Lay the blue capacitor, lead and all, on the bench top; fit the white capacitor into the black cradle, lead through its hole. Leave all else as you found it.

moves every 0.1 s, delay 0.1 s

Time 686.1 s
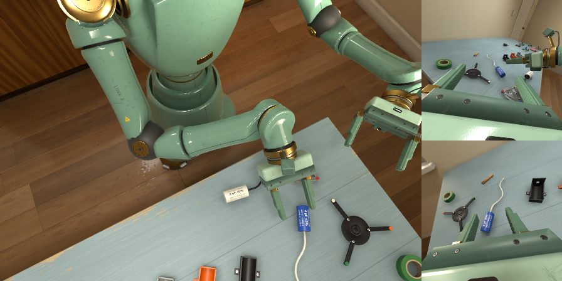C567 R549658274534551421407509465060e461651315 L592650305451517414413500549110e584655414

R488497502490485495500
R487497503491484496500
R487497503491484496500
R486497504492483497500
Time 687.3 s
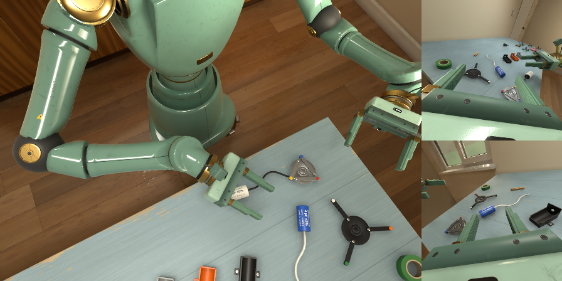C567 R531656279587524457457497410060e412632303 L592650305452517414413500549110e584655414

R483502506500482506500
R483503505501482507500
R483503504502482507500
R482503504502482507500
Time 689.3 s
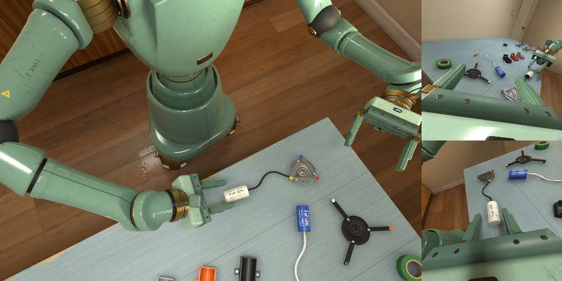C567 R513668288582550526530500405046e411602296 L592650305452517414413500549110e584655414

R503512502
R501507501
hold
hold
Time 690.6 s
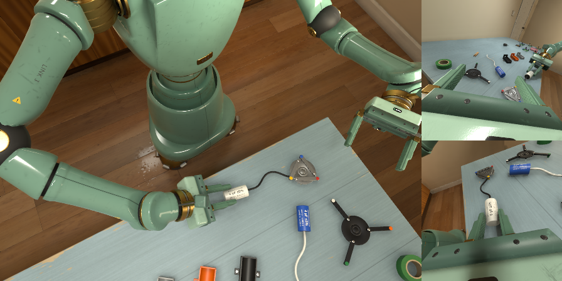C567 R514673288582550526530500405029e413606295 L592650305452517414413500549110e584655414

hold
R496495502
R493492502
R489491502
R487493504
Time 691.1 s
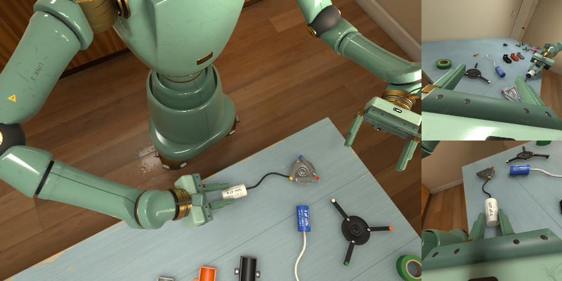C567 R513671289582550526530500405029e411604296 L592650305452517414413500549110e584655414

R486494504
R487495504
R491497502
hold
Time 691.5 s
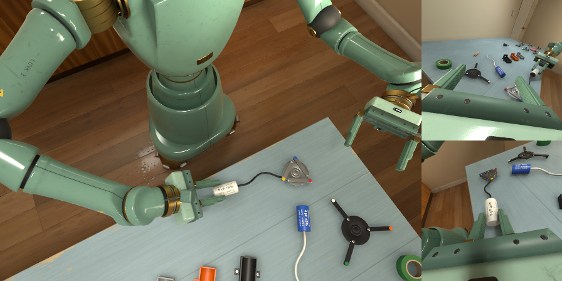C567 R507669290582550526530500405029e406603298 L592650305452517414413500549110e584655414

hold
R500499500
L499500500501500500486
L494502500503502497500
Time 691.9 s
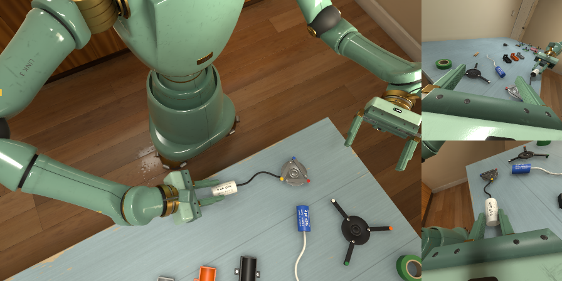C567 R507669290582550526530500405029e405603298 L592650305452517414413500549110e584655414

L487504500505505494500
L480505499507508492500
L476507499509510490500
L474509499511512489500
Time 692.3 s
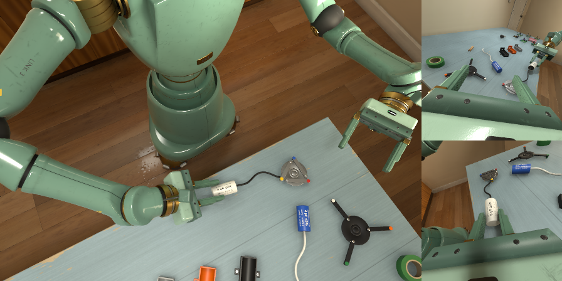C567 R507669290582550526530500405029e405603298 L585652304447529421418503557096e586653413

L474509500511512488500
L474508500511511488500
L474508500511511488500
L474508500511511489500
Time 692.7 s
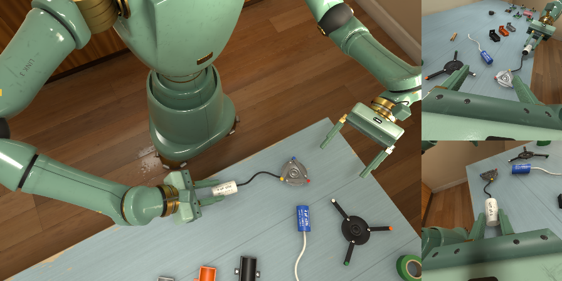C567 R507669290582550526530500405029e405603298 L575656304441550436429506570096e588647407

L474509500511511489500
L475508500511511489500
L475508500511512488500
L476509500511512488500
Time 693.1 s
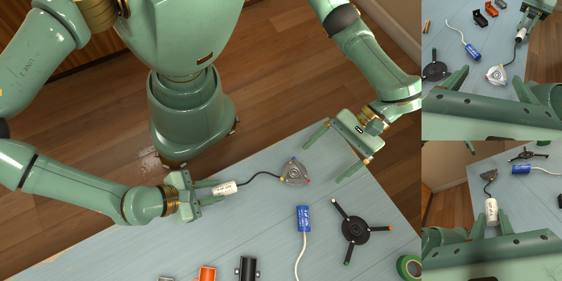C567 R507669290582550526530500405029e405603298 L564660304442568456443505582096e588641399

L477511500510511489500
L482515501508508492500
L489518501505505495500
L495514501502502497500
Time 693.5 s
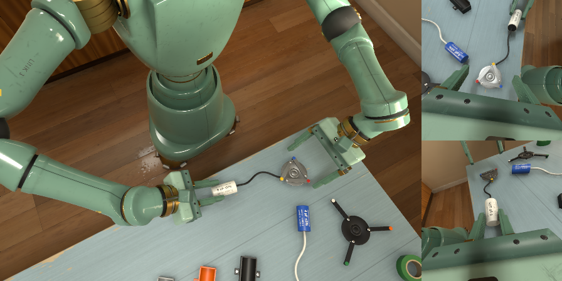C567 R507669290582550526530500405029e405603298 L556666304447581473455500589096e584635390

L498509501
hold
L500501500
hold
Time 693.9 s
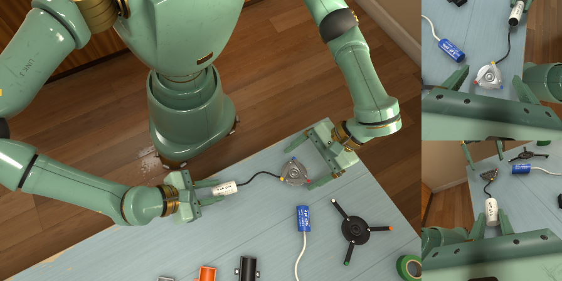C567 R507669290582550526530500405029e405603298 L555669304449582475456500590096e582636389

hold
L499505501500500500492
L498513500e493508500
L497519500
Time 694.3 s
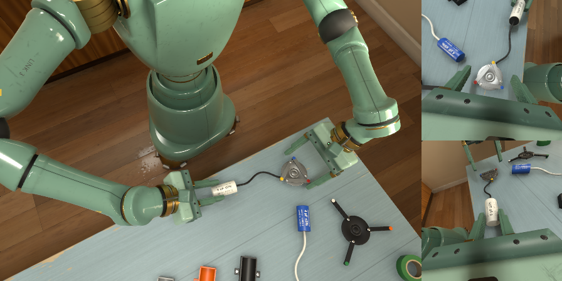C567 R507669290582550526530500405029e405603298 L555671304449582475456500590088e582636389

L498520500
L499518501
L499514501
L500508501
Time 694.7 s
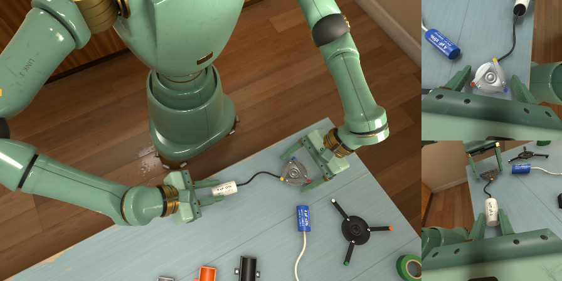C567 R507669290582550526530500405029e405603298 L554679304448582475456500590088e579640390

hold
hold
L500503500500500499477
hold
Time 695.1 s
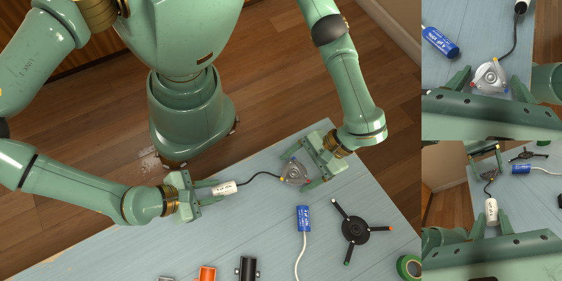C567 R507669290582550526530500405029e405603298 L554680304448582475456500590087e579640390

L500502500
hold
hold
hold
L500496500
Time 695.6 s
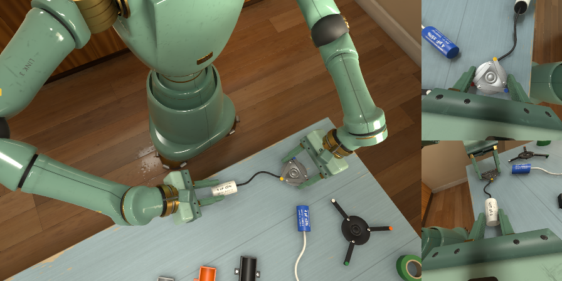C567 R507669290582550526530500405029e405603298 L554680304448582475456500590069e579640390

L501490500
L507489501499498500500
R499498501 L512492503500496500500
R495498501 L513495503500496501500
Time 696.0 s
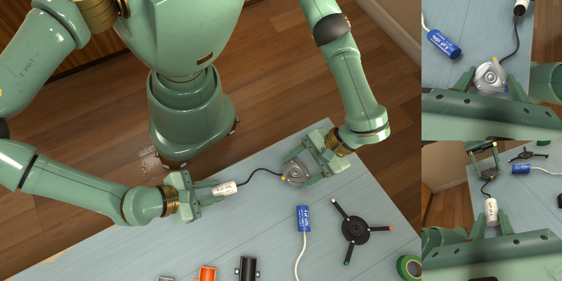C567 R507669290582550526530500405029e405602298 L555677304449582474455500589069e580640390

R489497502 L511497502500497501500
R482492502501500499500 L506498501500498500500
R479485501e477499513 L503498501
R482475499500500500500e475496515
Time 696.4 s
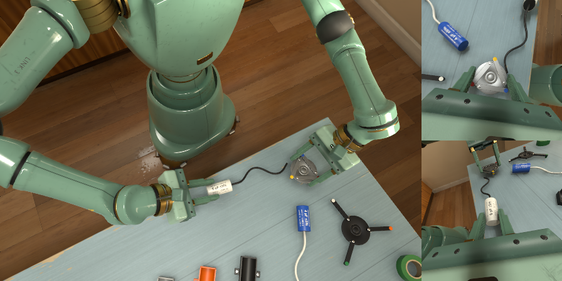C567 R502668290583550526530500405029e401602301 L560676305450582472451500587069e582639392

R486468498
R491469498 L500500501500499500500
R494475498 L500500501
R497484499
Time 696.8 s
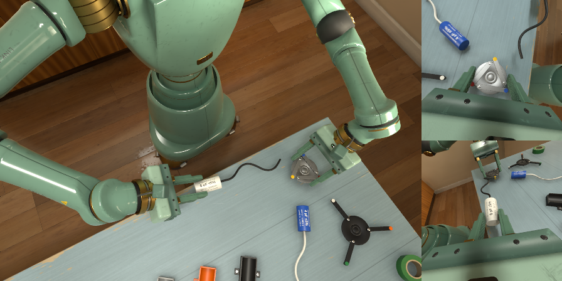C567 R496656290583550526530500405029e392600306 L560676305450582472451500587069e582639392

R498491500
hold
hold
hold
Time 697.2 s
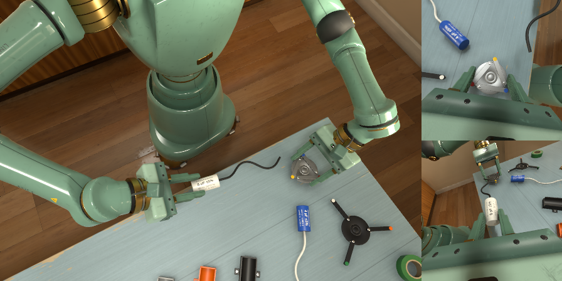C567 R495652289582550526530500405029e390599308 L560676305450582472450500587069e582639392

L500502501
L500506501
L500508500
L500508500500500500521
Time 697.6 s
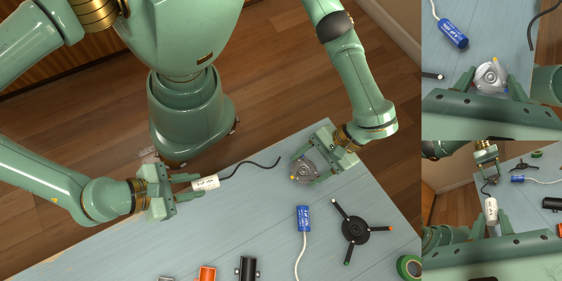C567 R495652289582550526530500405029e390599308 L560678305450582472450500587069e582640392

hold
hold
hold
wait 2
L500490501
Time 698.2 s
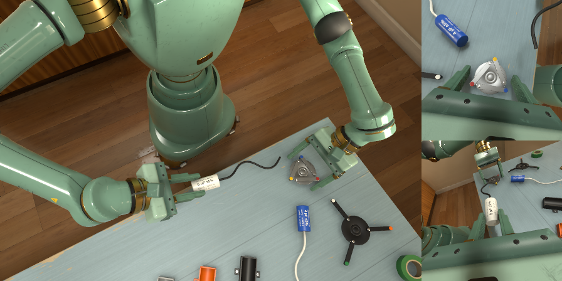C567 R495652289582550526530500405029e390599307 L560680305450582472450500587090e582641392

L500479500499500500500
L505470497497497502500
L512468493495494505500
L518475489492491507500
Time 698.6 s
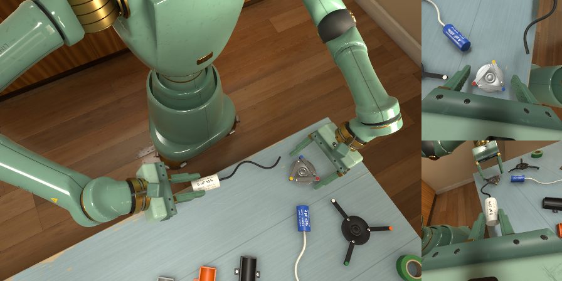C567 R495652289583550526530500405029e390599307 L561672304450581469449501586090e584638393

L522486486491490509500
L525493485490489510500
L525495485489488510500
L526495486489487509500
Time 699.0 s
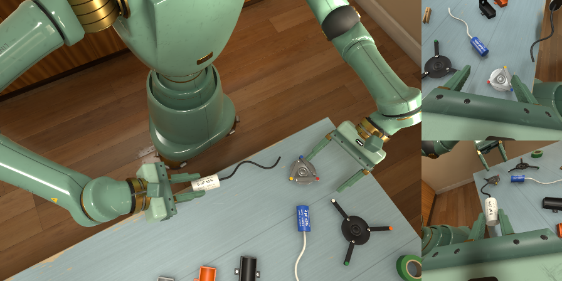C567 R495652289582550526530500405029e390599307 L570665298446570453437504578090e586638395

L526494486489487509500
L526494485489487509500
L526495485489488509500
L526495486489488509500
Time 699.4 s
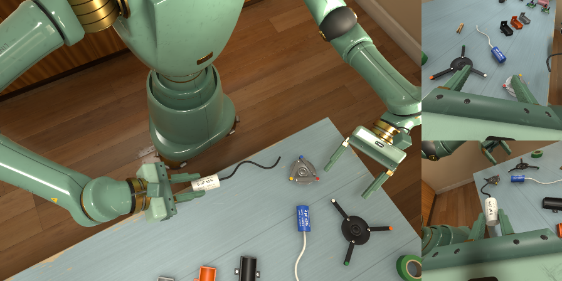C567 R495652289582550526530500405029e390599307 L581663292448554434423505564090e585641397

L526494486489487509500
L526495485489487509500
L525498485490488509500
L518506486492491507500
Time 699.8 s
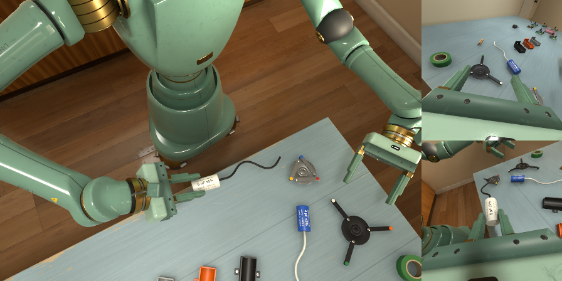C567 R495652289582550526530500405029e390599307 L592661286455536418413503549090e583642395

L509513488495494504500
L502513492
L499508496499498501500
hold
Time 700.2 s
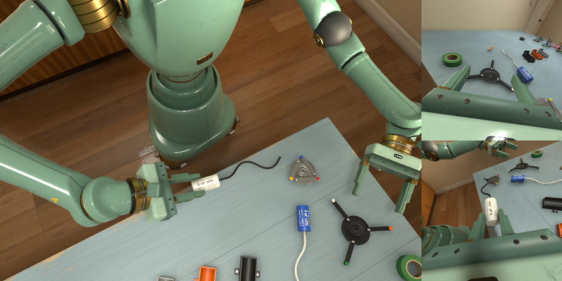C567 R495652289582550526530500405029e390599307 L597665281461526412409500541090e580639390

L500501500500500500500
hold
hold
R504498500500504498500 L499500501
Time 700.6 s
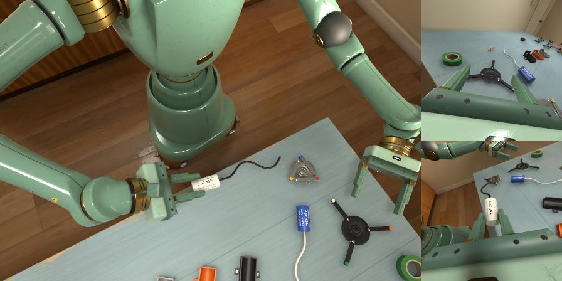C567 R495652289582550526530500405029e390599307 L597666281461526411408500540090e580639389

R509497499500509497500
R513497498499514496500
R516496497498518496500
R517496497499520495500
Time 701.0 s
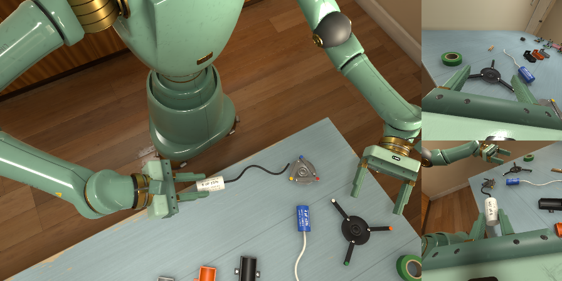C567 R498651289587547516519499402029e390599308 L597666281461526412408500540090e580639390

R517495497499520494500
R516494498499519494500
R516493497498519495500
R515494496498519495500e523484486
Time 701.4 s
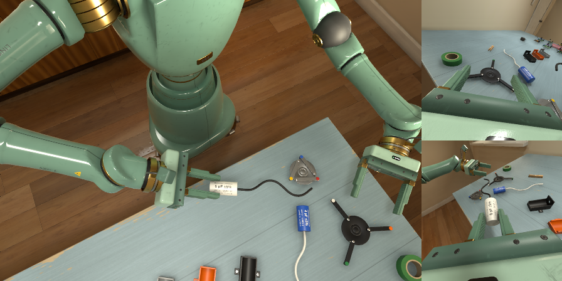C567 R506650287591541490491498400029e392597306 L597666281461526412408500540090e580639390

R514497496498519496500e523495486
R514498497499519496500e527501485
R515496498499520495500e533502483
R515496498499520495500
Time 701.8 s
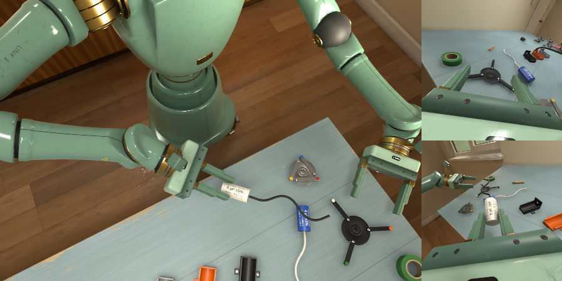C567 R512648286587534465464497407029e403592300 L596666281461526412408500540090e580639389

R515496498499520496500
R515496498500520497500
R515497499500520497500
R514498499500520497500
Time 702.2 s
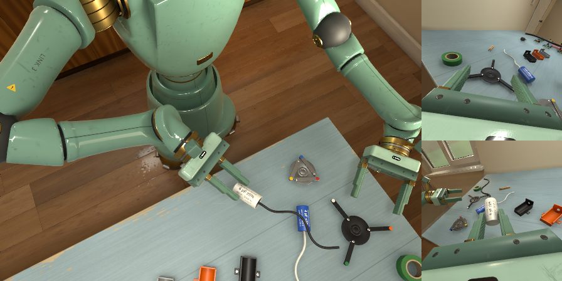C567 R519647284575529441438500421029e419595294 L597666281461526412408500540090e580640390

R514498499501520497500
R514498499502520497500e544520498
R514498500502520497500e544521501
R515498501502520498500
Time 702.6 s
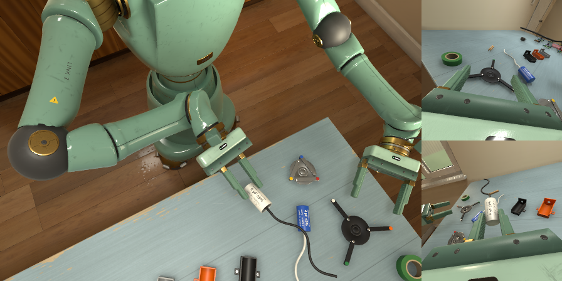C567 R524646283557528422419505442029e437603291 L597666281461526412408500540090e580639390

R514499501502519498500
R513500500503519498500
R513500501504519499500
R513500502504519499500e536526515
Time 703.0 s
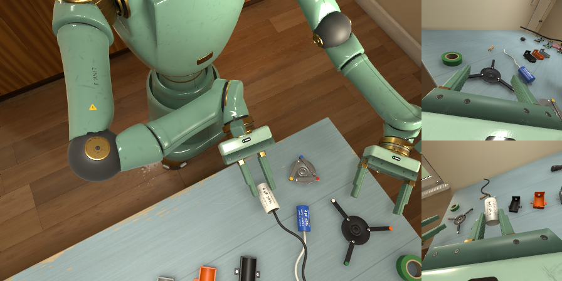C567 R530646283533530411406509468029e453614294 L597666281461526412408500540090e580639390

R513500502504519499500e535526518
R514501502505518499500e536511517
R512501502505518499500e540478512
R511500502504518500500e542458511
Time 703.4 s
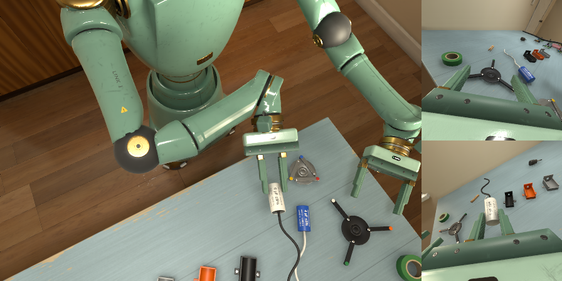C567 R536647284508537408401511496029e468622300 L597666281461526412408500540090e580639390

R511500502505519500500e541457515
R511500503506520499500e539464521
R511500504506519499500e535472524
R512500504506519499500e532480527
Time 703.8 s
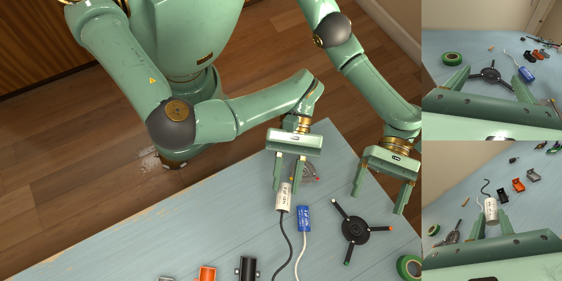C567 R541648284482544412404511525029e486606307 L597666281461526412408500540090e580639390

R512501504506518499500e532487530
R511500503505516499500e525494528
R508499503504512499500e520498524
R505499502503508499500e513499517
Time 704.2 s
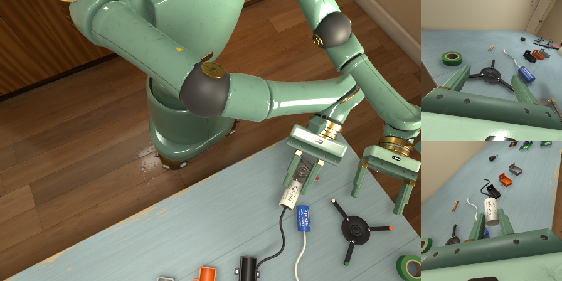C567 R546648286460551424414508550029e499600319 L597666281461526411408500540090e580639390

R503499501
R501500501500501500500
hold
hold
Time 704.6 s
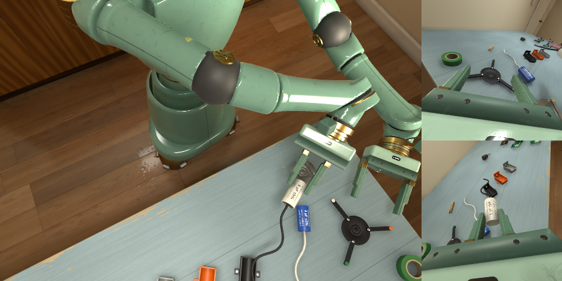C567 R548648286455553428418507557029e503600324 L597666281461526412408500540090e580639390

hold
hold
R499505502
R499511503
R499518504
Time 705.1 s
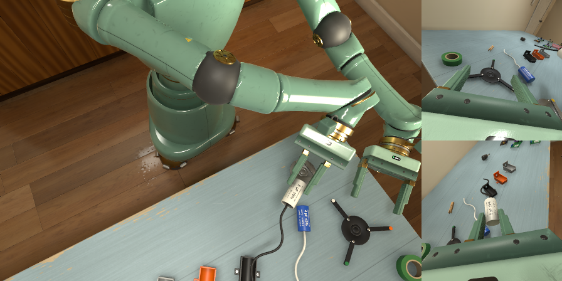C567 R548649287455553428418507557029e503601324 L597666281461526412408500540090e580639390

R498522505
R499520502
R499516497
R499512494
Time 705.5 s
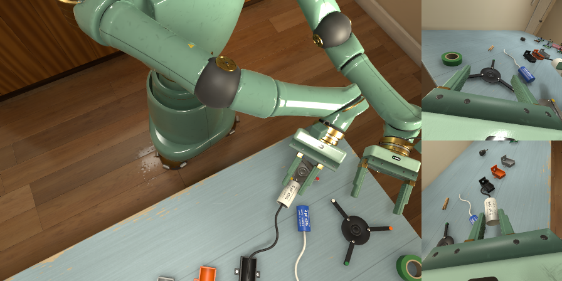C567 R547658288455553428418507557029e503607326 L597666281461526412408500540090e580639390

R499508492
R500504493
R500501493
R500500493
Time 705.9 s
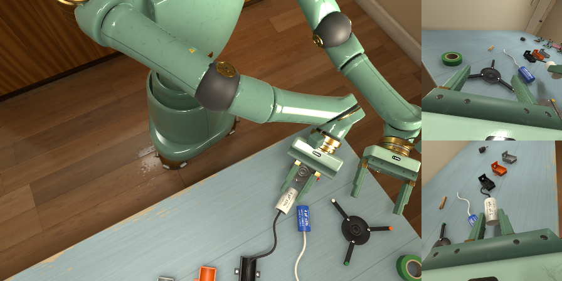C567 R547662285455553428418507557029e503610326 L597666281461526412408500540090e580639390

R499500493
R499500492
R498500491
R498500489
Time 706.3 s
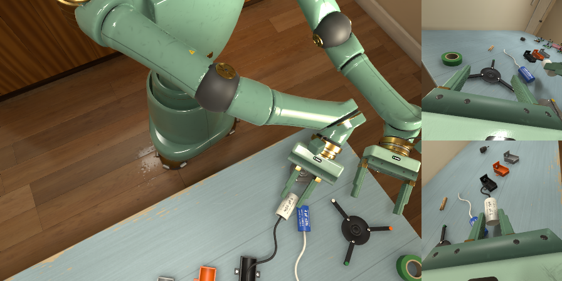C567 R547662281455553428418507557029e503611326 L597666281461526412408500540090e580639390

R497499488
R498499492
hold
hold
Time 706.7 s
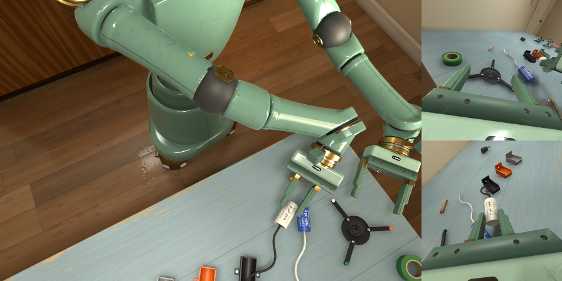C567 R546662277455553428418507557029e502612326 L597666281461526412408500540090e580639390

hold
R494500501500496501500
R487501502500492501500
R480502502501487502500
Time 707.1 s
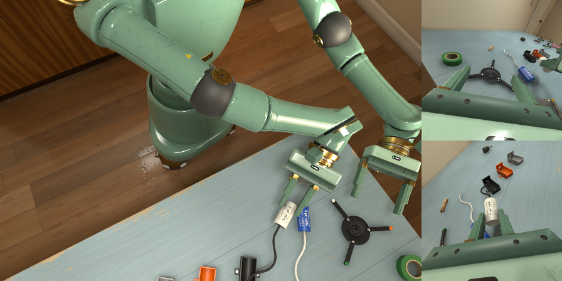C567 R545663277458553426416507553029e501611323 L597666281461526412408500540090e580639390

R475503503501484503500
R473504504501483504500
R473504504501483504500
R473504503501483503500
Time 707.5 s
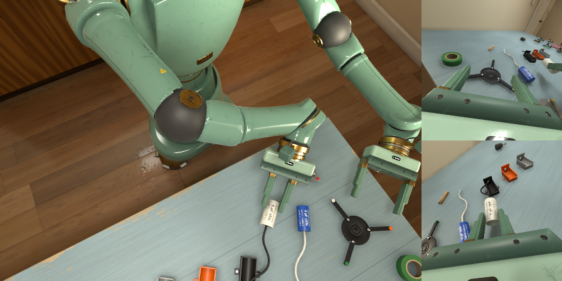C567 R535664278475552418405503532029e488605309 L597666281461526412408500540090e580639390

R473504502501483503500
R473503498501484502500
R474502494501484501500
R475501490502484500500
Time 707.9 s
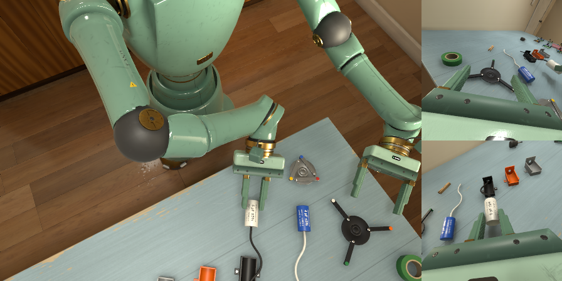C567 R524665278494552415400500507029e472603299 L597666281461526412408500540090e580639390

R475500489502485500500
R475499487503486499500
R477498487504487499500
R480498485504490499500
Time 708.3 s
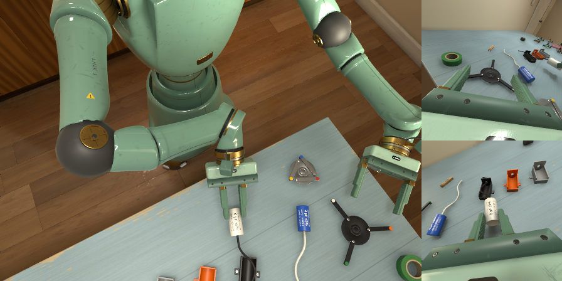C567 R514666273513555418401501485029e452602292 L597666281461526412408500540090e580639390

R485499484503494499500
R494499488503500500500
R502498493503506500500
R504498497502506500500
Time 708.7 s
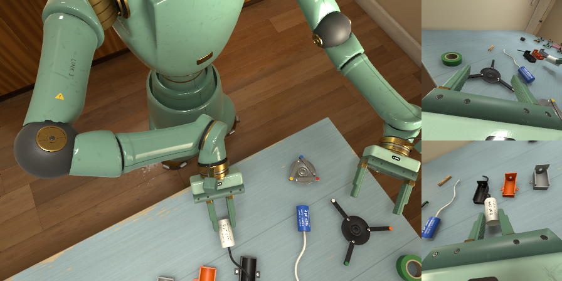C567 R510665267518559421402503480029e439599291 L596666281461526412408500540090e580639390

R502498499501504500500
hold
hold
hold
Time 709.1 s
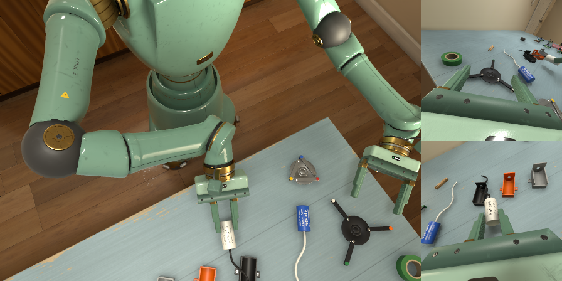C567 R510665267514561422401503485029e442599291 L597666281461526412408500540090e580639390

R504499499500504501500
R508499497500509501500e524498502
R514498495500514501500
R517498494499518502500
